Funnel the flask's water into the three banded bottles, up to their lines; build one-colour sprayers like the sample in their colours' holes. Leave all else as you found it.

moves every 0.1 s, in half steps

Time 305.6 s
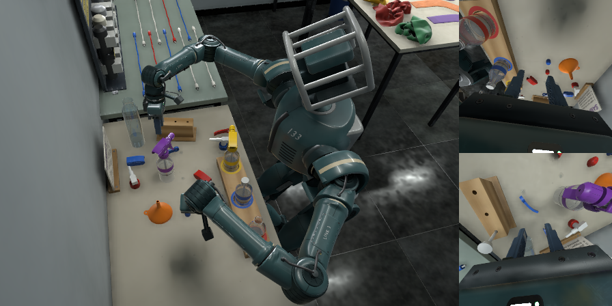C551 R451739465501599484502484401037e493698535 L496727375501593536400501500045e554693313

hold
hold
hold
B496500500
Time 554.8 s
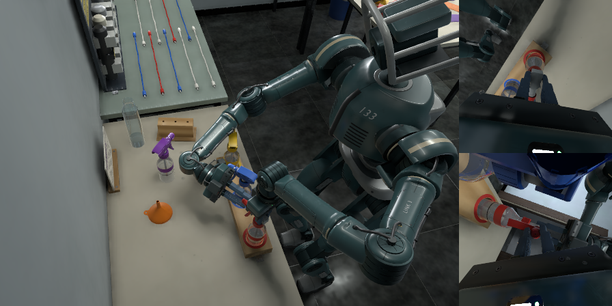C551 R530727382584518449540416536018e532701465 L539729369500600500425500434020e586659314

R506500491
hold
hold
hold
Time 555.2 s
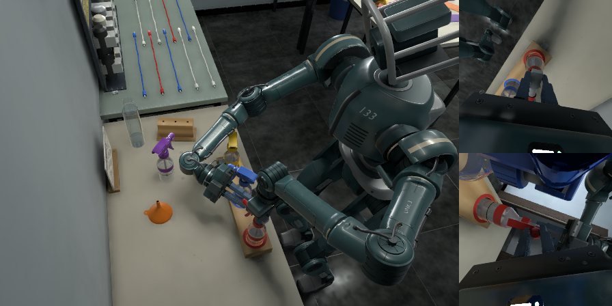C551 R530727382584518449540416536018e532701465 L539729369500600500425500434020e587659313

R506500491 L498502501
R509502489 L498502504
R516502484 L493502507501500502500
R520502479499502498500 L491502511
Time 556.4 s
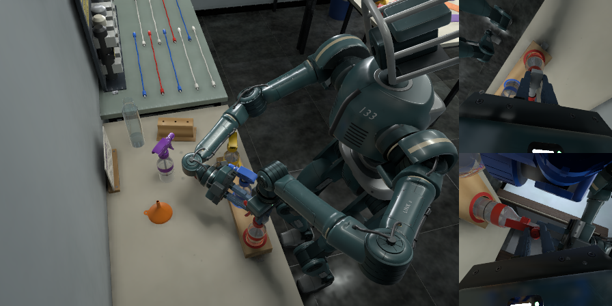C551 R532727380584518448540416536018e533702466 L539729369500600500425500434020e586659314

R507500493 L493502504501502502500
R504500495500498500500 L495502503
hold
hold
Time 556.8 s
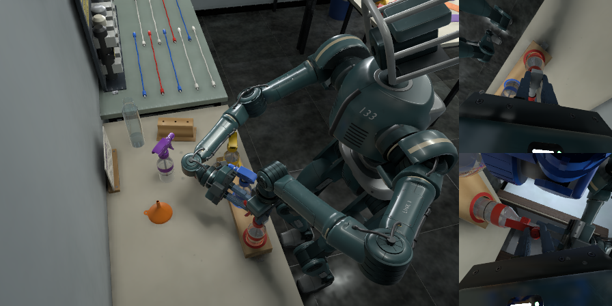C551 R532727380584518449540416536018e533701465 L539729369500600500425500434020e586659314

hold
R505500497
L497502502
R502500499 L498502501500502500500
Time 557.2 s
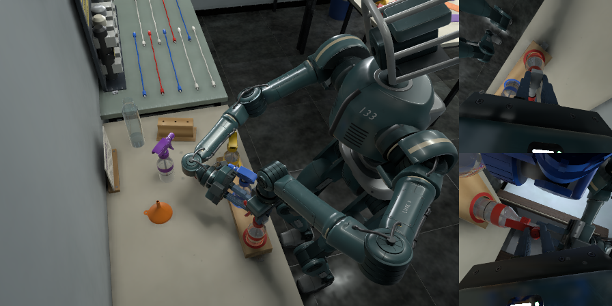C551 R532727380584518448540416536018e533701465 L539729369500600500425500434020e586659314

R500500500
R498500501 L500502500
R497500502 L502502499499500498500
hold
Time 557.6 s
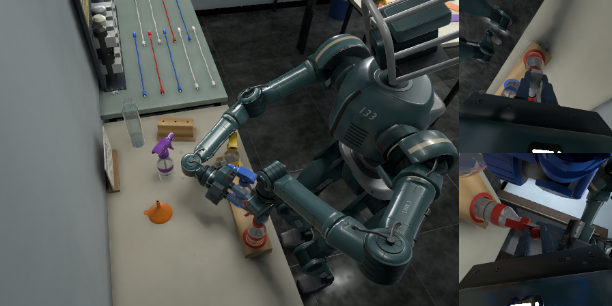C551 R531727381584518449540416537018e533701465 L539729369500600500425500434020e586659314

hold
R497500502
hold
hold
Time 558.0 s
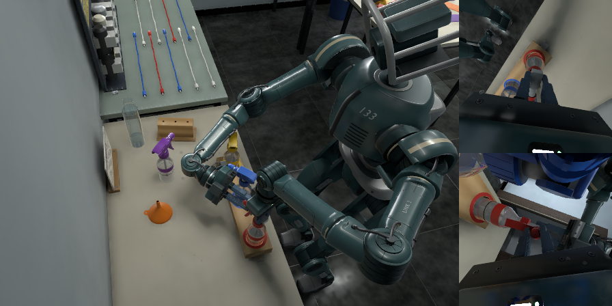C551 R531727381584518449540416537018e533701465 L539729369500600500425500434020e586659314

hold
hold
hold
hold
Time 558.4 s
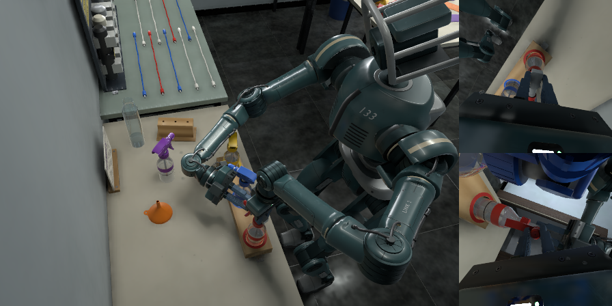C551 R531727381584518449540416537018e533701465 L539729369500600500425500434020e586659314

hold
hold
hold
hold
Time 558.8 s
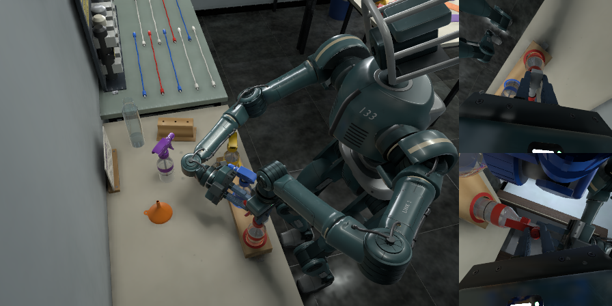C551 R531727381584518449540416537018e533701465 L539729369500600500425500434020e586659314

hold
hold
hold
hold
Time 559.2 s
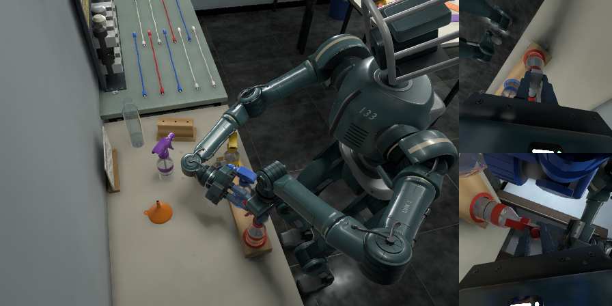C551 R531727381584518449540416537018e533701465 L539729369500600500425500434020e586659314

hold
hold
hold
hold
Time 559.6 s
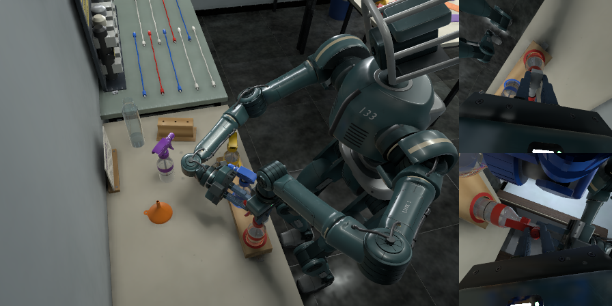C551 R531727381584518449540416537018e533701465 L539729369500600500425500434020e586659314

hold
hold
hold
hold
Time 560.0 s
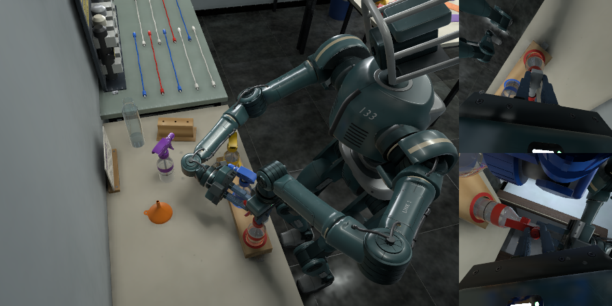C551 R531727381584518449540416537018e533701465 L539729369500600500425500434020e586659314

hold
hold
hold
hold
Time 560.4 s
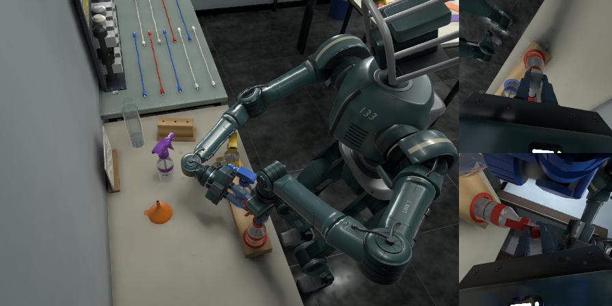C551 R531727381584518449540416537018e533701465 L539729369500600500425500434020e586659314

hold
hold
hold
hold
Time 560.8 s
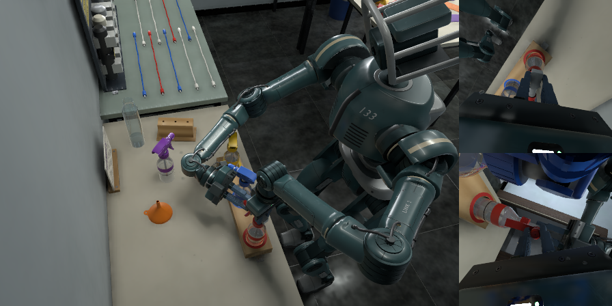C551 R531727381584518449540416537018e533701465 L539729369500600500425500434020e586659314

R497500502500502500528 L502502496499502498522
hold
R498500501500500500500
hold
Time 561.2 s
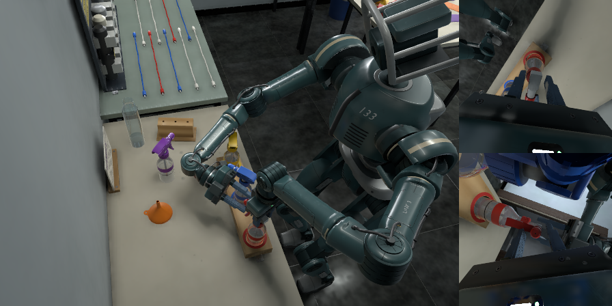C551 R531727381584518448540416537046e533701465 L539729369501600500424501435042e586659314

hold
hold
R493500507 L498494501
R481498518 L498482501
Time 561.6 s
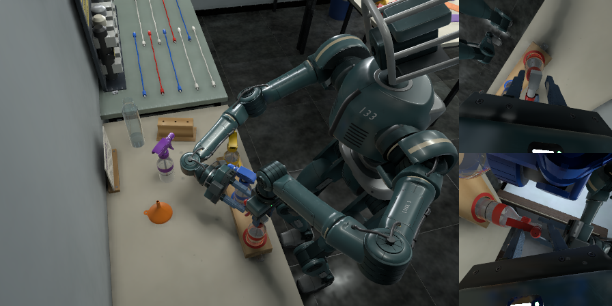C551 R531727381584518449540416537046e533701465 L539729369501600499424501435042e586659314

R462490530502502499500 L500466500
R448480544506506498500 L500448500
R448464544513516498500 L500446500
R462446533525528498500 L501460502
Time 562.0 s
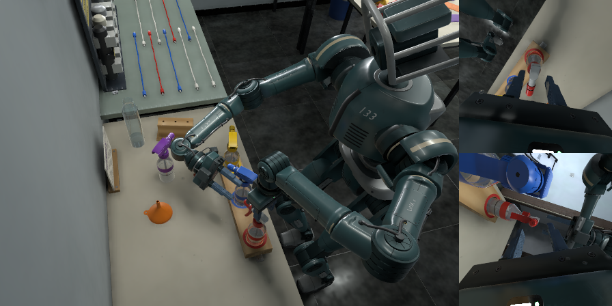C551 R520721390579521443542413527046e530698471 L539718369501600500424500435042e587655314

R473432525532534498500e476462608 L501476502
R476420526538542496500e478442608 L500488500
R472412531542548494500e485428604
R465424545546552493500e495418600
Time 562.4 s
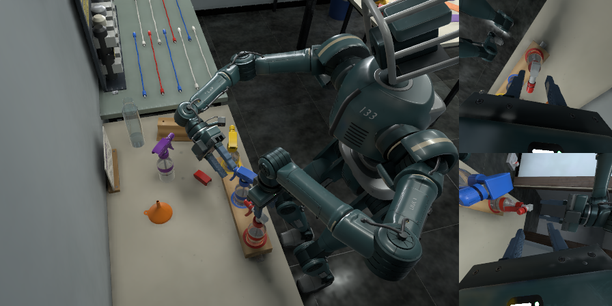C551 R514704396559538429542410486046e525686494 L539716369501600500424501435042e588654314

R456444560548554492500 L500500500
R447476579550556493500
R442506589550556493500
R448540580550556493500
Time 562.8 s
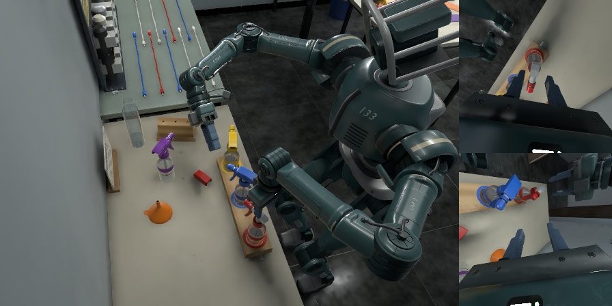C551 R503701413531563429522423441046e528671512 L539716369501600500424501435042e588654314

R460568563550554493500
R471592543549552494500
R480606531547550495500
R484612527547550495500
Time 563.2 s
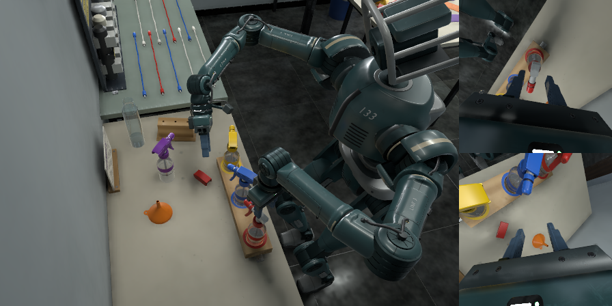C551 R497722422511585448491449414046e529665515 L539716369501600499424501435042e588654314

R486612529547550495500e486480457
R486612529547550495500
R486610529547550495500
R490606528544550494500
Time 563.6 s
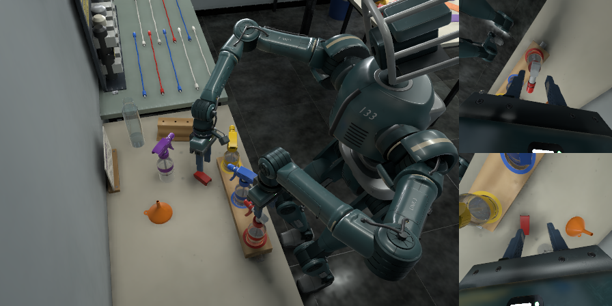C551 R494743427501597475462477411046e526663504 L539716369501600499424500435042e588654314

R492596527541548497500
R494572521532536498500
R494546513521522498500
R497522507512512499500
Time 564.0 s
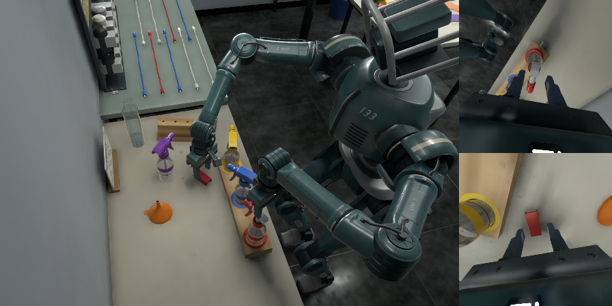C551 R493759431500600498438499421046e523667491 L539716369501600499424501435042e588654314

R499508503
R502500499500500500500
hold
hold
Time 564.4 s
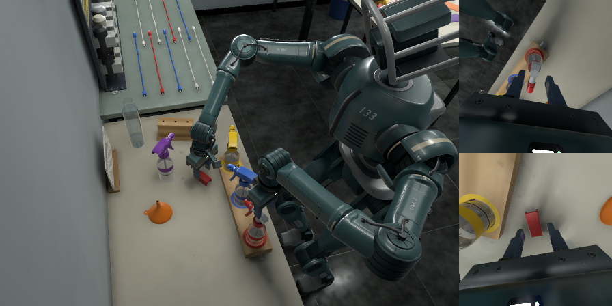C551 R493760432500600500437500422046e523668490 L539716369501600499424501435042e588654314

R500500500
hold
hold
hold
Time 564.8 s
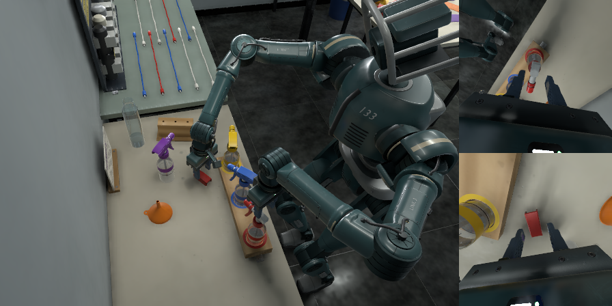C551 R493760432500600500437500422046e523668490 L539716369501600499424501435042e588654314

hold
hold
hold
R504516499
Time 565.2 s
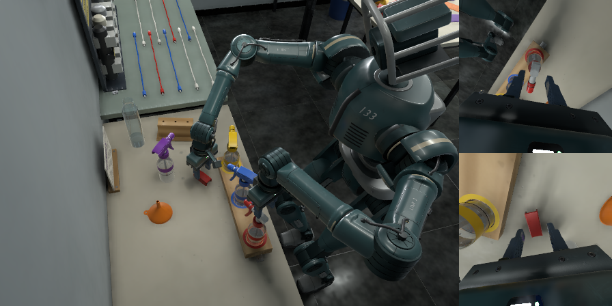C551 R493760432500600500437500422046e523668490 L539716369501600499424501435042e588654314

R507534500500502500500
R507546500
R504546499
R503536501
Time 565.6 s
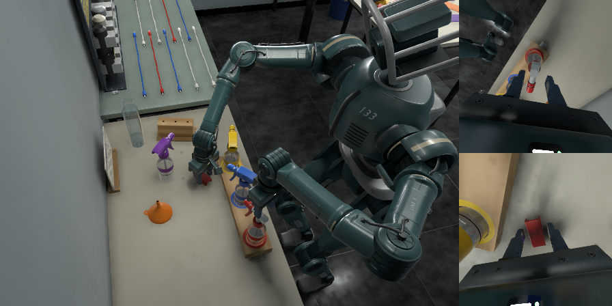C551 R494770432500600500436500423046e523673488 L539716369501600499424501435042e588654314

R500524500
hold
R500504500
hold
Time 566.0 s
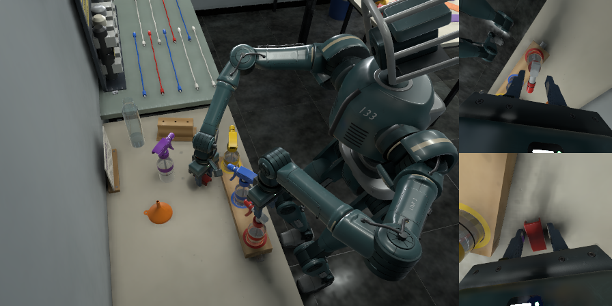C551 R494772432500600500436500423046e523675487 L539716369501600499424501435042e588654314

hold
hold
R500500500500500500460
R500500500500500500460
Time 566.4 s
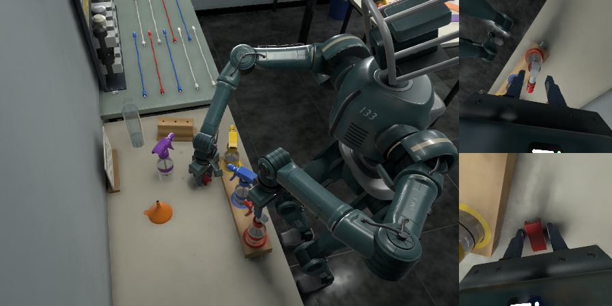C551 R494772432500600500436500423041e523675487 L539716369501600499424501435042e588654314

R500500500500500500460
R500500500500500500463
hold
hold
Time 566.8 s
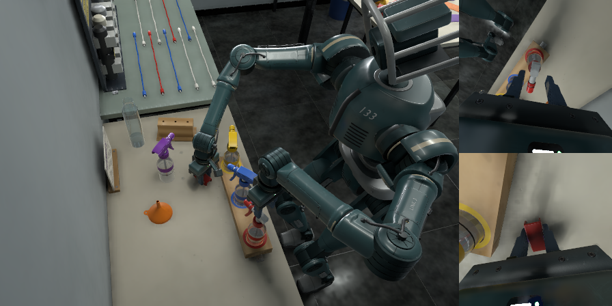C551 R494772432500600500436500423028e523675487 L539716369501600499424501435042e588654314

hold
hold
hold
hold
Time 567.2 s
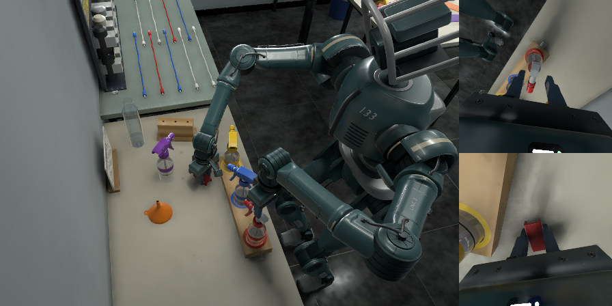C551 R494772432500600500436500423028e523675487 L539716369501600499424501435042e588654314

hold
hold
hold
hold
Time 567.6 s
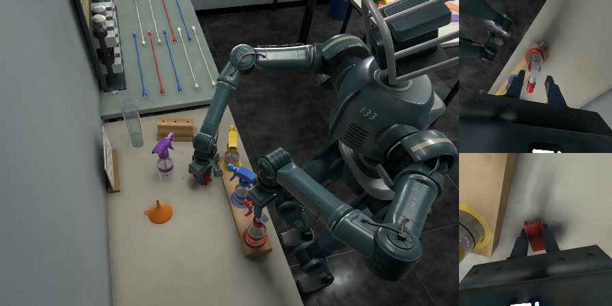C551 R494772432500600500436500423028e523675487 L539716369501600499424501435042e588654314

R500474500 L505498482
R501444497500494500500 L509494460
R507412486500466500500e501444512 L518486426
R518394476501438497500e503436508 L524480395498500501500
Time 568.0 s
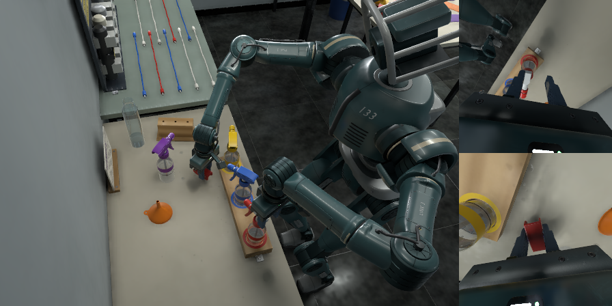C551 R495758430499600500450500413028e523668490 L542714358501600500424500435042e594655310

R524382467501418497500 L527478378
R527380465502406499500 L528478376e591508463
R526380463500400500500 L529478377
R528382462500400500500 L527480386
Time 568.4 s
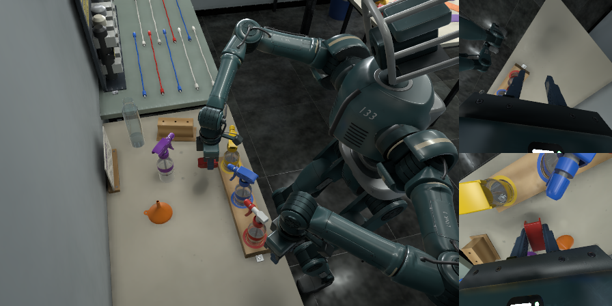C551 R501732423500600500517500402028e525655490 L548709332501600500424500435042e614657301

R533394456502402499500 L520486415
R537408447502400499500 L512490446
R545432434501400497500 L505496475
R554452423499400498500 L502498492
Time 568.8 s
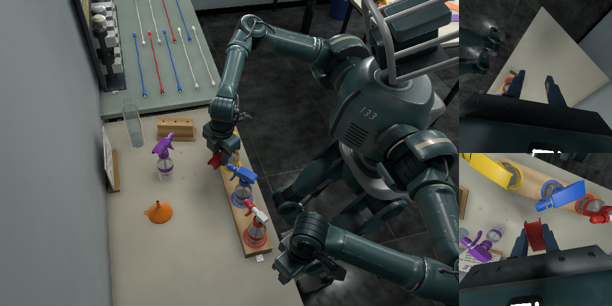C551 R510714410500600500579500439028e526648485 L551708322501600499424500435042e621659300

R565474411500400500500 L500500500
R571490402500402500500e511500416
R574504398500402500500
R572516399500402500500
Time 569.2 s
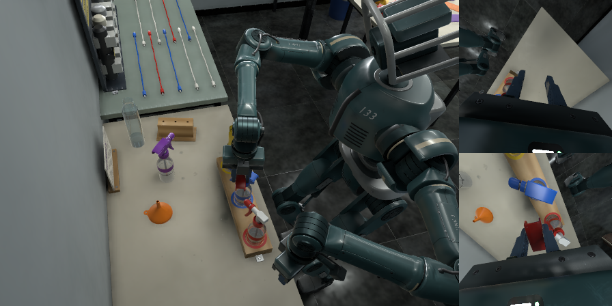C551 R525713390500600500600500508028e529649467 L551708322501600499424500435042e621659300

R568530404500404500500
R564540412500410500500
R548534435498432501500
R530522458498456501500
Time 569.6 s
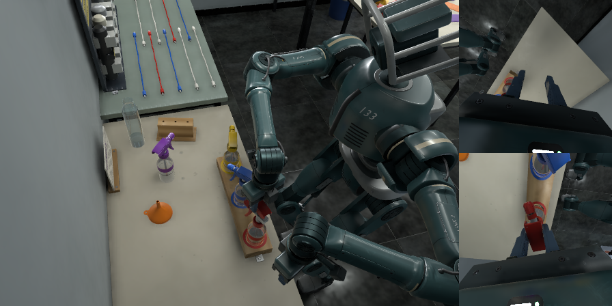C551 R537720374499600500579500561028e534656449 L551708322501600499424500435042e621659300

R514510481499478498500
hold
hold
hold
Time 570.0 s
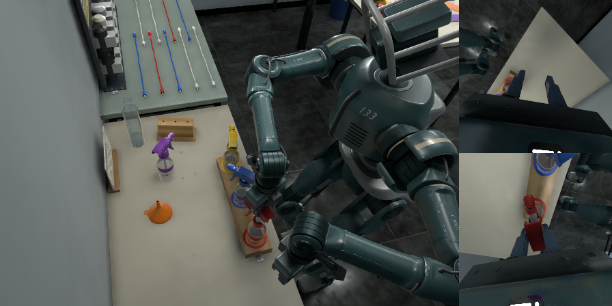C551 R539721372500600500575500566028e535657447 L551708322501600499424500435042e621659300

hold
hold
hold
hold
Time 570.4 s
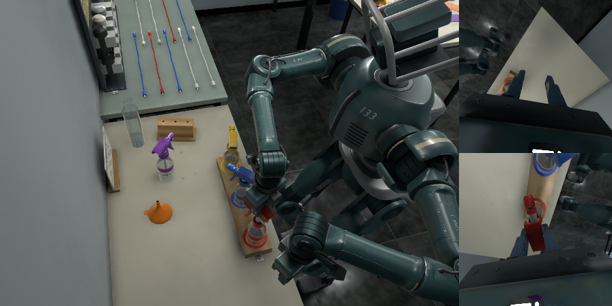C551 R538721372500600500576500565028e535657447 L551708322501600499424500435042e621659300

hold
hold
hold
hold
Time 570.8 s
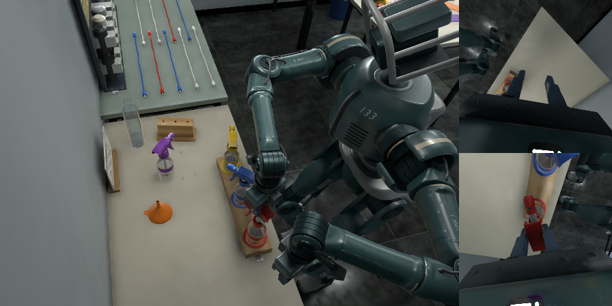C551 R538721372500600500576500565028e535657447 L551708322501600499424500435042e621659300

hold
hold
R499514498501500502500
R497526499502500503500
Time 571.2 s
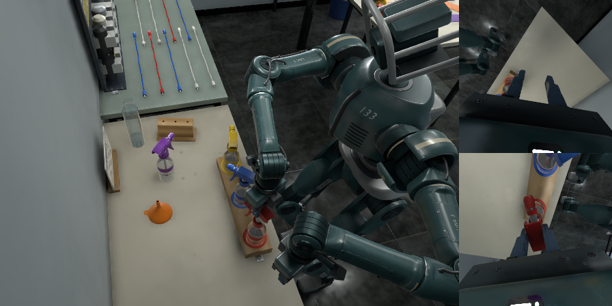C551 R538723372500600501576500565028e535657447 L551708322501600499424500435042e621659300

R500532500
R500530500
R500530500
R498526501501500502500
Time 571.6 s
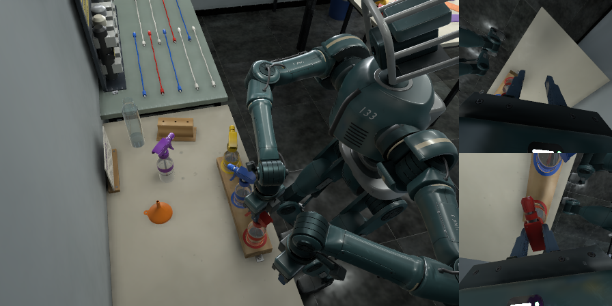C551 R538729372499600501576500565028e535661446 L551708322501600499424500435042e621659300

R498524501
R498530501501500502500
R498536501
R498540501504500502500
